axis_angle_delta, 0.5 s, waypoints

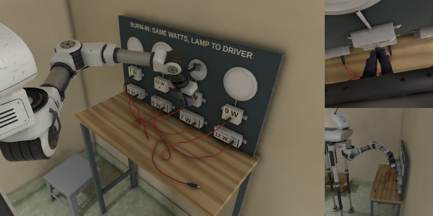R 811 -66 160, 43 -1 -90, -1 -100 0, 10. Base. Camera 117 -538 680, 63 55 -55, 66 -75 0

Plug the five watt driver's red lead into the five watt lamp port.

position: 1.3 0.0 0.0; rotation: -0.22 -0.98 -0.01 0.2; gripper: 0.0
base: 0.0 0.0 0.0
